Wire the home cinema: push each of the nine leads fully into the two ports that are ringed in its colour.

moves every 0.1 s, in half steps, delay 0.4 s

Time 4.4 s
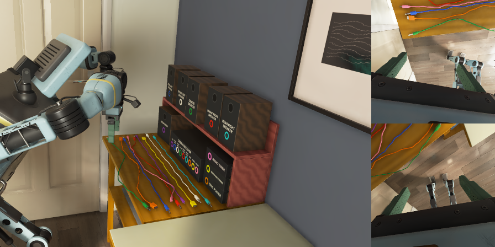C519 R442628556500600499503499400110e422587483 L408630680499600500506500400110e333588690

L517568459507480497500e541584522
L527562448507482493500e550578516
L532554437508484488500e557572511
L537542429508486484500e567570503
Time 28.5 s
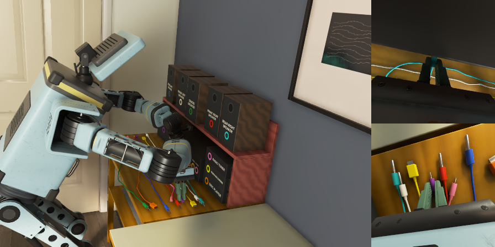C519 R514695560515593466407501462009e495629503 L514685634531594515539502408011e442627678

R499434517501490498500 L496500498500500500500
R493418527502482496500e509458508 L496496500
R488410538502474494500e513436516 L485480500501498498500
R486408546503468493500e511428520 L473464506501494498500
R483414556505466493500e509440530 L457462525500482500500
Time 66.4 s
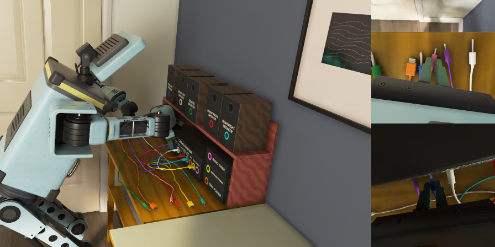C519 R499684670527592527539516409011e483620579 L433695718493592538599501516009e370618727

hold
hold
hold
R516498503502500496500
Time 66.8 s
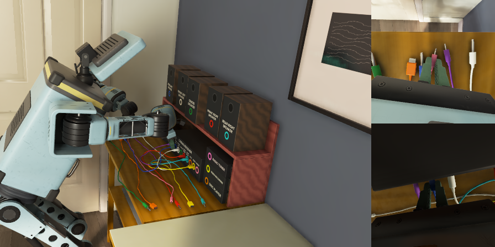C519 R500684670527592527539515409011e482620579 L432695718494592538599500516009e370618727

R502498501500500500511 L501502503
R498500499 L502482501497502501500
R496496498 L504456495498504499500
R489480491 L512430483501508498500
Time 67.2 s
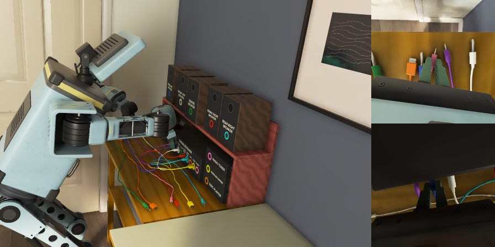C519 R500684670527592528539516409011e483620579 L432695718494592538599500516009e370618727

R482464477498504499500 L522414470501514498500
R483464445498514499500 L529408458501518498500
R482474416496522498500 L534410452501522498500e534468497
R485484398494528498500 L539416445501524498500e540466498
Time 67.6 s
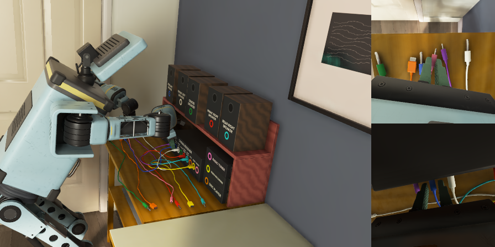C519 R499682670527592528539516409022e484619578 L434687717495593537599500512009e369616727

R488492390494532499500 L545424437501526498500e555468493
R490498387494532499500 L551440428499526497500e566472489
R490498387494532499500 L558454421499528497500e580472482
R489502384493534501500 L563472414499528497500
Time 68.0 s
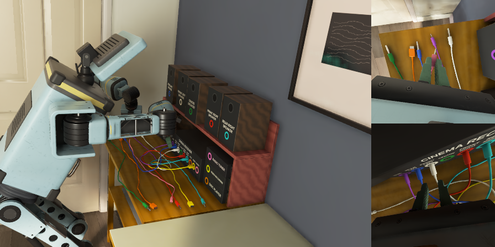C519 R495676654532592521525513404022e491612566 L442667706503593538600498496009e375610727

R489502384493534501500 L565486410499526497500
R491500385493534501500 L563494410499524497500
R489502384493534501500 L564498408499524497500
R488502386493532501500e509492428 L565500410499524497500e584492456
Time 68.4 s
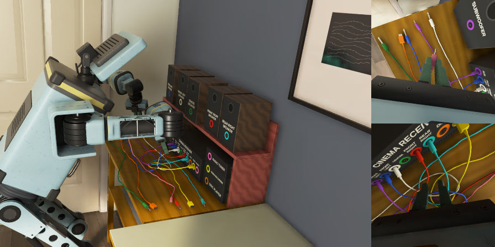C519 R493675632536592511504510401022e496610555 L452657692511593536598497478009e387605725

R489502384493532501500e505492428 L565500410497526497500e579490447
R489502384493534501500e503496423 L566500409497526497500e577494444
R488502386492534503500e499502421 L564500408497524497500e571500441
R488504386494534504500e495502415 L564500408499524497500e565500435
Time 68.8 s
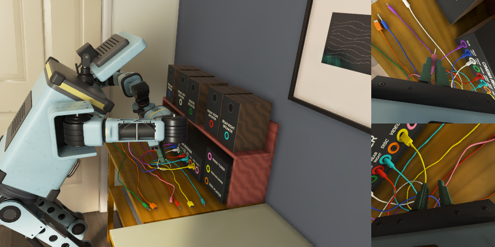C519 R491675607537593498480506402022e499609540 L466656672519593533592495461009e407604717

R487506388494532504500 L563502410499524497500e561500435
R487510388494532504500 L563508410497526497500e555506434
R487514388494534504497 L566514409497526497500e551512433
R488520390494534504500 L564524412497524497500e548518429
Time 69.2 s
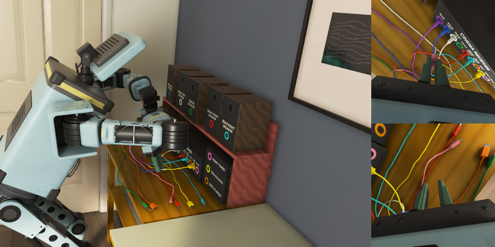C519 R488675582534593485456501410022e500608523 L481656652526593527583493444009e424602704

R488522390494532504500 L561534413496526498500e544528429
R488520397495530502500 L561540415497526497500e536528431
R488522408497526503500 L557548418497526497500e533530429
R492518429497520503500 L557556422497526497500e528536429
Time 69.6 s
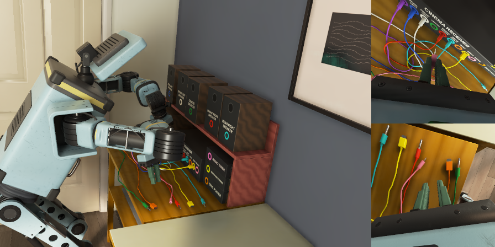C519 R485679555525593473433496426019e494610497 L496660629533592520569491428009e439605685

R494512449497516503500 L556562431498524499500e520542434
R498506475 L552566451496524498500e515544445
L545568471496522498500e507542464
R500500500500500500500 L539552495499514497500
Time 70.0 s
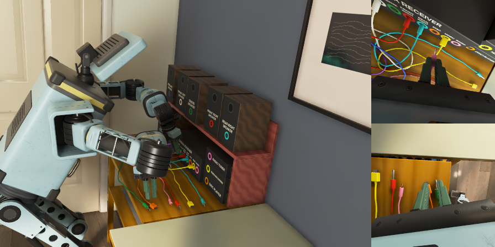C519 R483683536518593467421493439019e487612482 L508668613537592512555489418009e445609673

L535528511499508497500
L520514509
L507506505
hold
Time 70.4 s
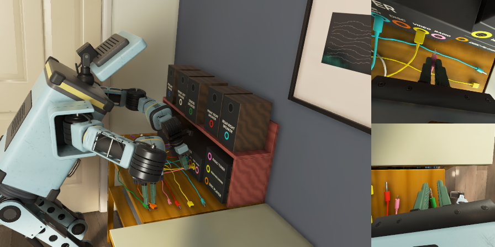C519 R483684531515592465418492444019e482613476 L518682603538592504541487410009e449618661

hold
hold
hold
hold
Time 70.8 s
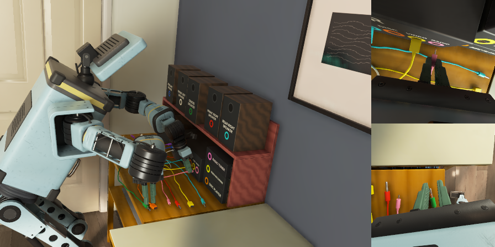C519 R483684531515592465418492444019e482613476 L522685605539592503538486409009e449621659

hold
hold
hold
hold
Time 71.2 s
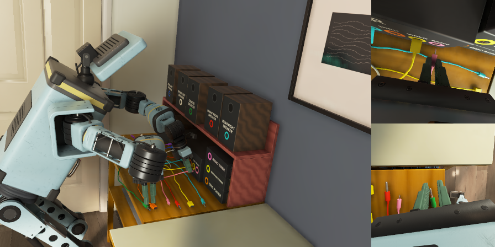C519 R483684531515592465418492444019e482613476 L522684605539592503539486409009e449621659

hold
hold
L504498502
L508498506
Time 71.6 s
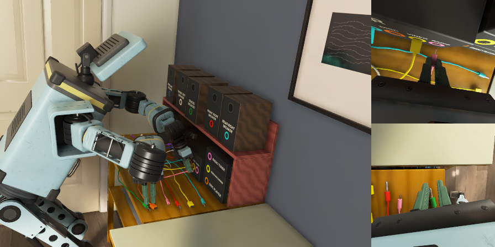C519 R483684531515592465418492444019e482613476 L522684605539592503539486409009e449621659

L511500505
L511500505
L517500507
L521500511
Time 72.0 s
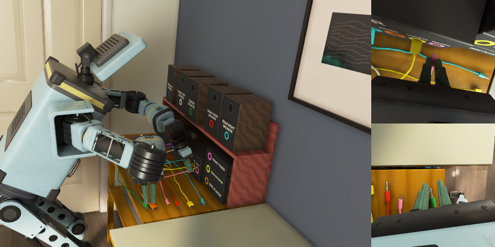C519 R483684531515592465418492444019e482613476 L522684605539592503539486409009e449621659

L526500511
L528500512
L529500515502500494500
L530500517
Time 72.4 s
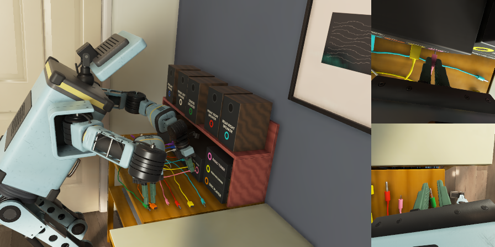C519 R483684531515592465418492444019e482613476 L525684606539592503539487409009e449621658

L531500518
hold
L521500518504498491500
hold
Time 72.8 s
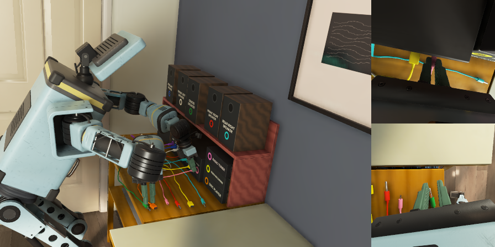C519 R482683531515592465418492444019e482613476 L527684607537593503538487409009e449622656

hold
hold
hold
hold
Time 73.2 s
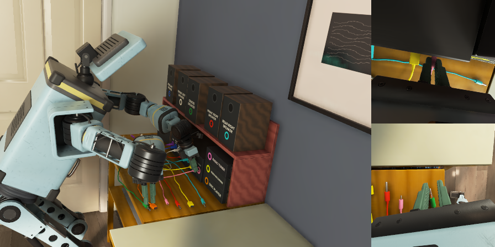C519 R482684531515592465418492444019e482613476 L529684607539592503538486409009e449622655

hold
hold
hold
hold
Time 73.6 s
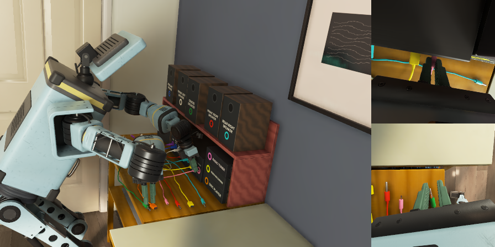C519 R482684531515592465418492444019e482613476 L529684607539592503538486409009e449622655

hold
hold
hold
L508500508501498498500
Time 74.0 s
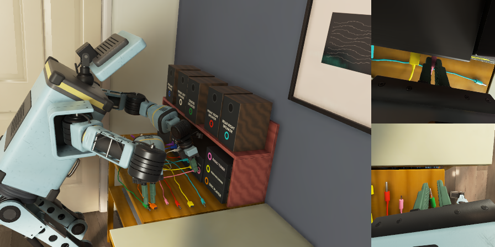C519 R482684531515592465418492444019e482613476 L529684607539592502538486409009e449622656

L500500500500500500511
R501500503 L498500499
R498498506 L496498498
R497496507 L487482501500498500500
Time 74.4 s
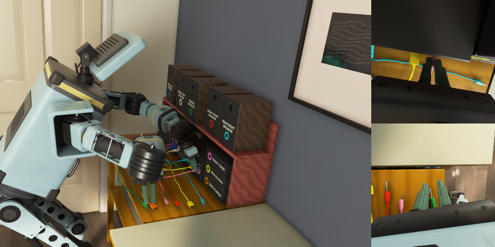C519 R482684531515592465418492444019e482613476 L529684607539592502538486409009e449622656

R497496507 L473466506502494501500e497472527
R497496507 L454464526502488501500e493466551
R497496507 L436472548502480501500e487470571
R496496509 L427484569502474501500
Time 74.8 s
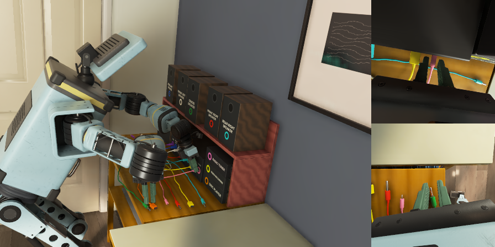C519 R483683532515592465418492444019e483613477 L528684607539592502538486409020e449622656

R495496511 L424492576504472502500
R495496511 L423496578503470503500
R495496511 L422498580503470503500e464488574
R494496513 L422500580503470503500e462486568
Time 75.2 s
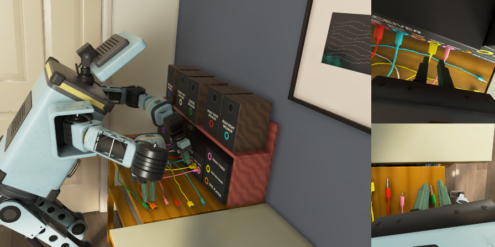C519 R482682534515592465418492444019e484613479 L515677617538592509551487415020e446615671

R494494513 L421500581503468503500e458492567
R494494513 L421502581503468503500e454496565
R494494515 L422500580503470503503e451496564
R494496515499500502500 L422500580503470503500e448498560
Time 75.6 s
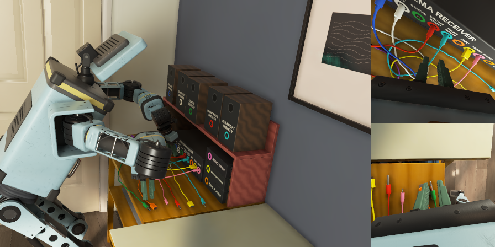C519 R481682536515592465418492444019e486613481 L500676631534592518566490426020e440614684

R494496515 L420502579502470505500e441500562
R494496515 L420502579502470505500e439498556
R494498513 L422502580503470503500e436498553
R494500513 L422502580501470503500e427498553
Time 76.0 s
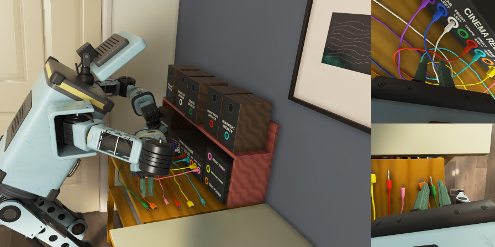C519 R479680539515592465418492444019e488612484 L483676649528592526582492443023e430612698

R494500513 L423500578500470504500
R495502511 L423500578500470504500
R496506509 L421502577502468505500
R497508507 L421504577503470503500e411498535
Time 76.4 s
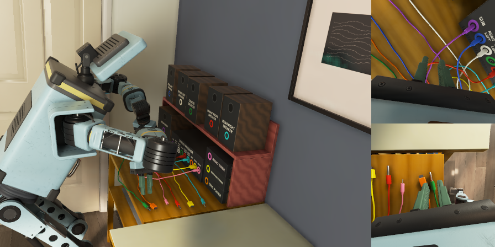C519 R478680543514592465418491444019e491612489 L464676668518593533594495465023e412612714

R498508504 L423504578501470503500e404494530
R499508502 L424506576500470504500
R499508502 L424508574500472504500
R500508500 L429514569500474504500
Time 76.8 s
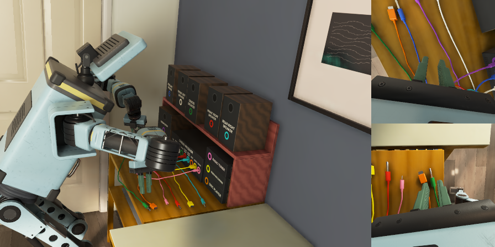C519 R477681545515592465418491444019e492613492 L446676685507593537599498487023e393612723

R500508500 L439522561501476503500
R500506500 L461530540499484502500
R500504500 L481532520499492502500
L495520507
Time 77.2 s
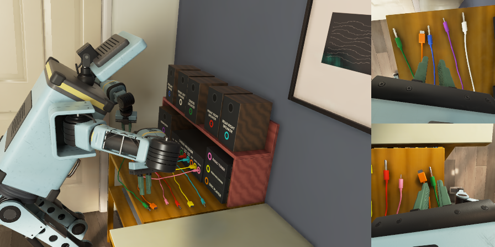C519 R477683545514592465418491444019e493614493 L430678701497593537600500509023e371614727

R500502500
L500500500
hold
R500504500 L501504498501498498489
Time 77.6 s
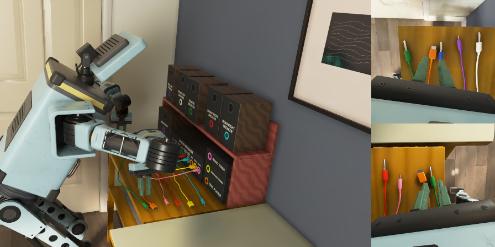C519 R477684545515592465418491444019e493614493 L424684707493593536599501517023e364616727

R500522500502500494500 L505524489501492498500
R500542500506502492500 L506544481500488500500e535510500
R500546500506502492500 L505546485e531512498
R501536498506500492500 L502536494e516510498
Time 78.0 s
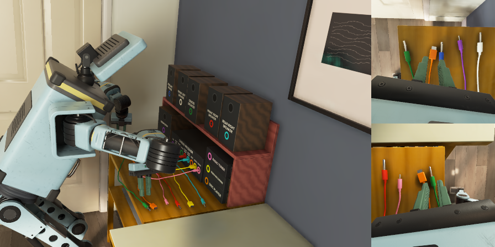C519 R477684545515592465418491444019e493615493 L424684707493593537598501517016e364616727

R500526500 L498526499
R498520499 L499516502
R500512500 L500508500
hold
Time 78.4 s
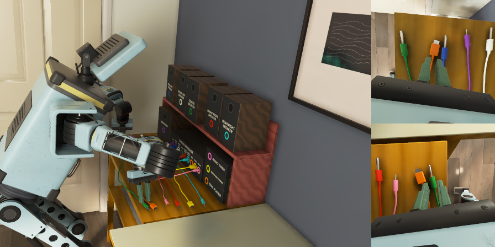C519 R477693545520593468417499444019e492619493 L425693704491593536597501523012e370618727

hold
R500504500500500500481 L502500501
L502500501500498500500
R502504501
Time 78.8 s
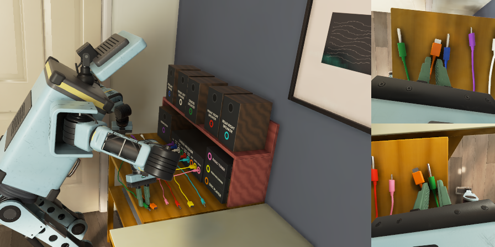C519 R477695545521593469417500444019e492621493 L425695704491593536597501523012e370619727

hold
hold
hold
L504500500500502500521
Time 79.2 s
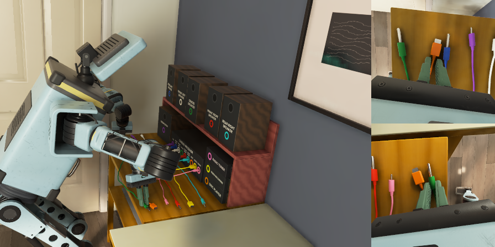C519 R477695545521593468417500444011e492621493 L425695704491593536597500523012e371619727

L506500501500502500513
L500500504
L494500508
L492500514
L494500519
L495500522
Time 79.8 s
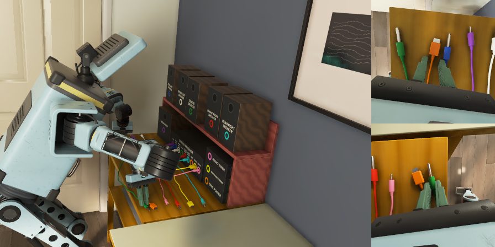C519 R477695545521593468417500444011e492621493 L425695704491593536597500523025e371619727

L496502520
L498504514
L499504506
hold
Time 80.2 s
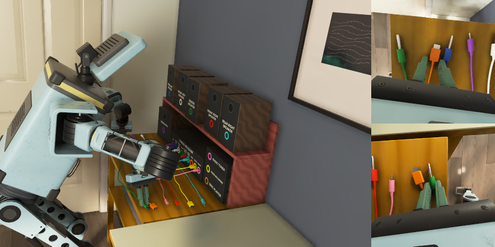C519 R477695545521592468417500444011e492621493 L424695708491593536597501522025e367619727

L501504503502500501475
hold
hold
hold
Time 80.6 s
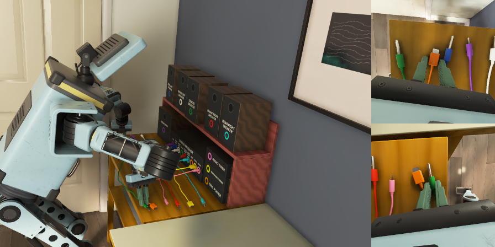C519 R477695545521593468417500444011e492621493 L423696710491593536597501523025e366618727

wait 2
R504482502498500504500
R509458504497498507500
R520436513495490507500
R533424521497482503500e504448506
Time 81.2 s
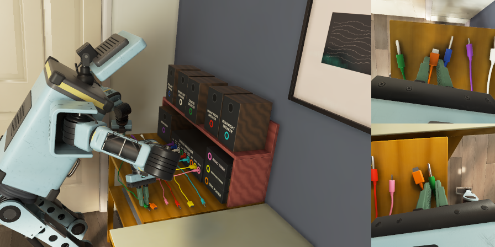C519 R477695545521593468417500444011e492621493 L423696710491593537597501523017e366618727

R546416529500476500500
R553416534501474498500
R554420541502470496500
R552424551503468497500
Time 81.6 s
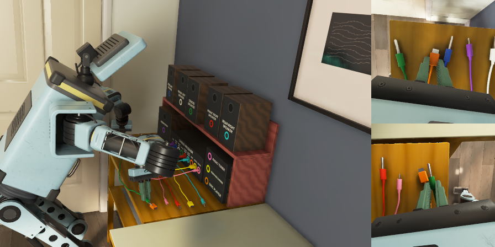C519 R480685547519593467420495440011e493613493 L423696710491593537597501522017e366618727

R541432566503466497500
R531446579503464497500e514462549
R517464592501464498500
R502478601501466498500
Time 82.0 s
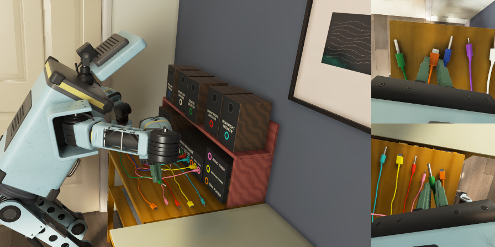C519 R491667555527593473435497424011e493603495 L423696710491593537597501522017e366618727

R493490608501468498500
R486498607502470501500
R484500607502470501500e506490592
R484500607500470500500
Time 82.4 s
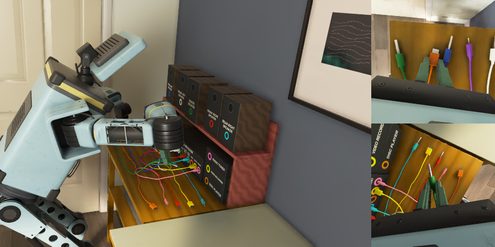C519 R496656573533593483457499410011e497597510 L423696710491593537597501523017e366619727

R486504607500468500500
R489510606502468501500
R492520603503468499500
R496530601501468498500
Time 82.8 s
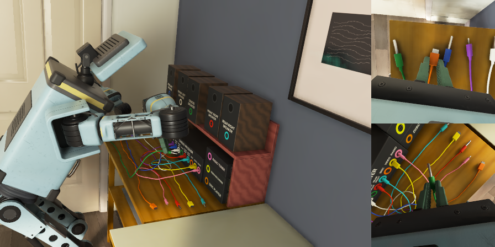C519 R493655596536593491479499402011e498595531 L423696710491593537597501523017e366618727

R504542597500468500500
R510554594500470500500
R514564584502470501500
R517570577503470499500
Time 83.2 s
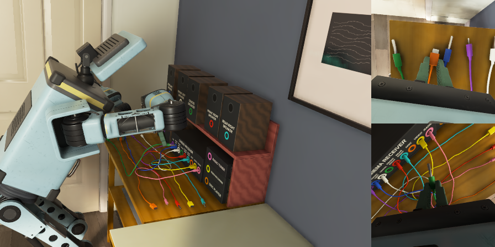C519 R491657616537593499499499400011e497597545 L423696710491593537597501523017e366618727

R522572560503472499500
R526568542501474498500
R530552526500482500500
R532530516500492500500
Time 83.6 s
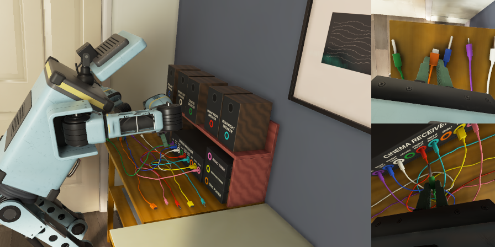C519 R492669637536593507523499403011e494605559 L423696710491593537597501523017e366618727

R521512507
R508504501502498501500
hold
R500500500500500500500
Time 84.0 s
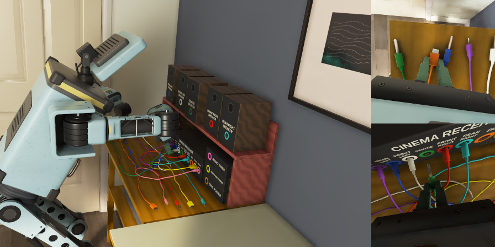C519 R498683648534593514541499409011e492614565 L423696710491593537597501523017e366618727

R500500500
hold
hold
R506502501
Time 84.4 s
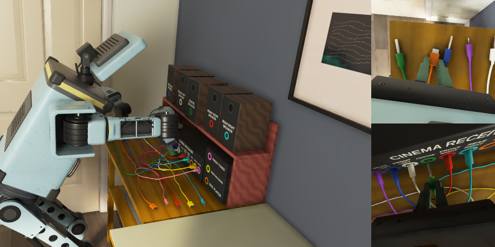C519 R500684648534593515542500409011e492615565 L423696710491593537597501523017e366618727

R510502502
R512502503
R511500505
R510500507
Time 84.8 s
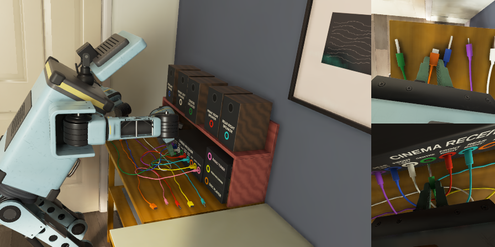C519 R500684648534593515542500409011e492615565 L423696710491593537597501523017e366618727

R513500506
hold
hold
hold
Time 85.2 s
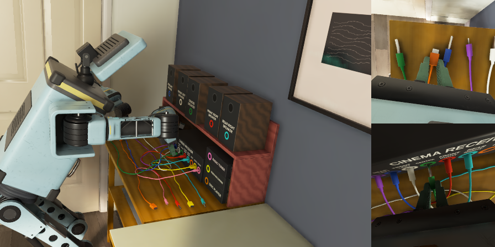C519 R502684649534593515542500409011e491615565 L423696710491593537597501523017e366618727

R513500506
R524500510
R528500512
R526500509
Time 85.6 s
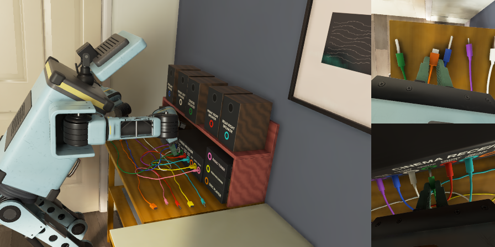C519 R503684649534593515542500409011e491615566 L423696710491593537597501523017e366618727

R530500511502500496500
R529500508502500494500
R533500510503502493500
R539498510504502491500
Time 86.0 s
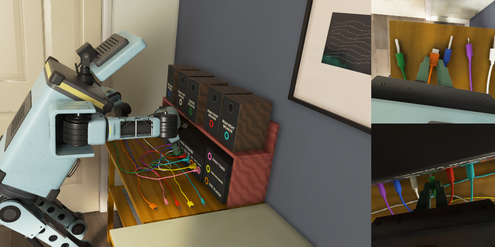C519 R506684651533593514542499409011e491616567 L423696710491593537597501522017e366619727

R539498510
R538498508
hold
hold
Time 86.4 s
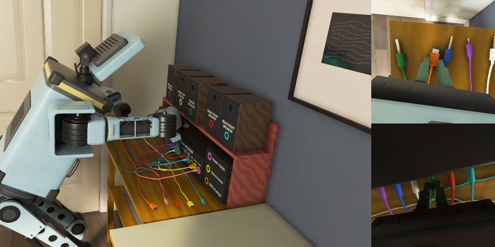C519 R508684651533593514542499409011e490616568 L423696710491592537597500522017e366619727

R538496508
R542496509505502489500
R542496509
hold
